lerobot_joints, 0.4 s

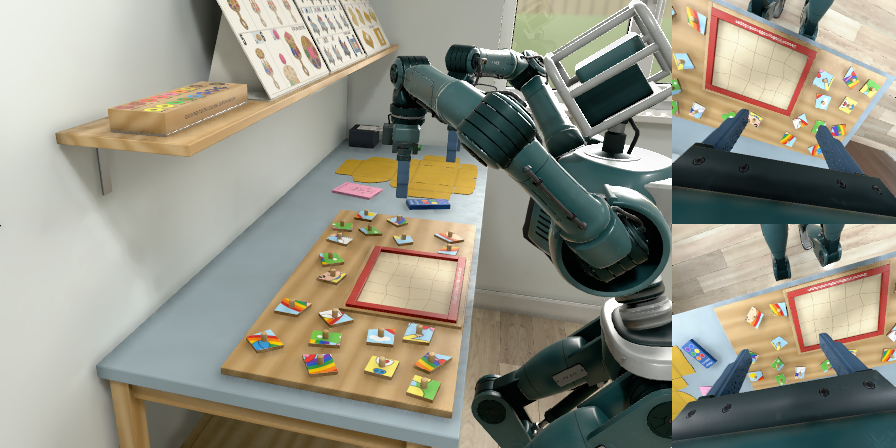R joints 147 45 -110 112 -46 97 -116, 333 -176 1063, 0 0 -100, 3 100 0, 94. L joints 136 27 -107 93 -50 94 -112, 409 99 1062, 1 -1 -100, -12 99 -1, 94. Torso joints 257. Base. Camera 262 1169 1409, 24 -90 -38, -97 -26 2
{"right_j1.pos": 146.6, "right_j2.pos": 44.6, "right_j3.pos": -110.1, "right_j4.pos": 111.9, "right_j5.pos": -46.2, "right_j6.pos": 96.5, "right_j7.pos": -115.7, "right_grip.pos": 85, "left_j1.pos": 136.1, "left_j2.pos": 27.3, "left_j3.pos": -106.6, "left_j4.pos": 93.0, "left_j5.pos": -50.0, "left_j6.pos": 94.3, "left_j7.pos": -111.9, "left_grip.pos": 85, "t1.pos": 256.5, "forward.pos": 0.0, "left.pos": 0.0, "turn_left.pos": 0.0}

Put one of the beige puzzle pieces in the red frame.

{"right_j1.pos": 138.4, "right_j2.pos": 48.8, "right_j3.pos": -118.8, "right_j4.pos": 106.1, "right_j5.pos": -58.3, "right_j6.pos": 91.8, "right_j7.pos": -121.8, "right_grip.pos": 37, "left_j1.pos": 135.0, "left_j2.pos": 38.1, "left_j3.pos": -118.7, "left_j4.pos": 106.8, "left_j5.pos": -56.8, "left_j6.pos": 82.7, "left_j7.pos": -89.6, "left_grip.pos": 37, "t1.pos": 256.2, "forward.pos": 0.0, "left.pos": 0.0, "turn_left.pos": 0.0}
